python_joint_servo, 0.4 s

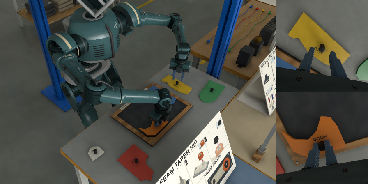R joints 90 15 -106 72 -77 76 -121, 512 -54 50, -11 5 -99, 9 100 4, 15. L joints 54 63 -62 117 75 -93 -15, 391 284 54, 0 0 -100, 90 44 0, 36. Torso joints 382. Base. Camera 975 -751 1072, -47 54 -70, 75 66 2
right.servo_j([1.578, 0.270, -1.854, 1.254, -1.351, 1.325, -2.118])
right.gripper.move(0.015)
left.servo_j([0.941, 1.106, -1.074, 2.037, 1.301, -1.619, -0.256])
left.gripper.move(0.036)
torso.move(0.382)
base.move(0.000, 0.000, 0.000)

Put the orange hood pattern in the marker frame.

right.servo_j([1.570, 0.266, -1.857, 1.247, -1.356, 1.317, -2.122])
right.gripper.move(0.000)
left.servo_j([0.938, 1.106, -1.075, 2.035, 1.298, -1.616, -0.257])
